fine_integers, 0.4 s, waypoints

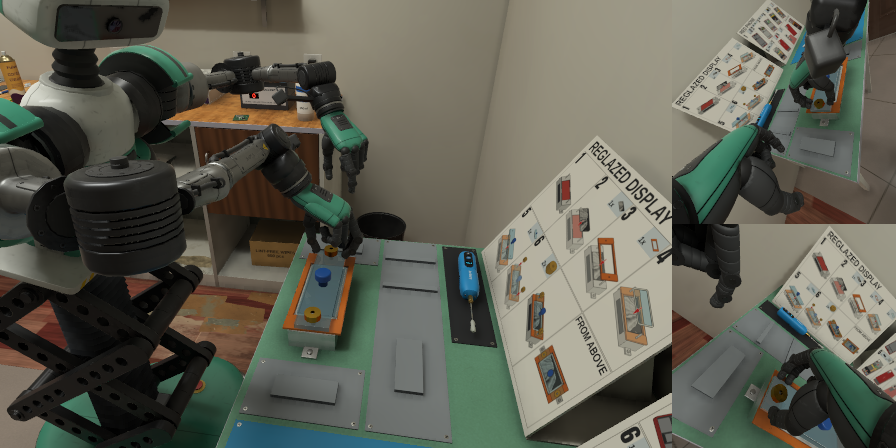R 490 16 63, 1 0 -100, 100 0 1, 40, tips 16 19 124, 24 74 125, 6 74 126, -10 40 66, -21 39 60. L 482 186 121, 0 0 -100, -70 71 0, 43, tips 15 -7 125, 15 -86 126, 6 -44 74, -10 -40 66, -21 -39 60. Base. Camera 595 -656 513, -12 85 -51, 99 15 1
49006,1628,6255,22175,22145,21,3969,1551,1929,12412,2390,7386,12512,636,7410,12555,-971,4046,6582,-2135,3915,5974,48247,18588,12128,-11945,29012,16,4267,1543,-711,12463,1486,-8587,12577,620,-4369,7420,-961,-4023,6591,-2126,-3914,5959,0,0,0

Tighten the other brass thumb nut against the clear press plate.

49030,1778,7731,22173,22146,18,3985,1561,1860,12413,2393,7375,12509,632,7418,12552,-980,4068,6505,-2112,3928,5980,48245,18583,12127,-11945,29012,18,4225,1544,-695,12459,1470,-8569,12575,621,-4371,7431,-965,-4012,6507,-2106,-3942,5924,10,-3,-2
